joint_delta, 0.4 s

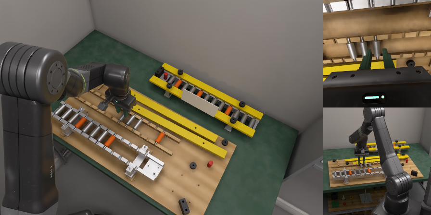R joints 28 48 82 0 50 20, 498 -306 59, 0 0 -100, 74 67 0, 26. Torso joints 445. Base. Camera -32 -258 905, 51 -21 -84, -28 -96 6

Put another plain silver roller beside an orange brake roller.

R501506501500492500500 B500500500
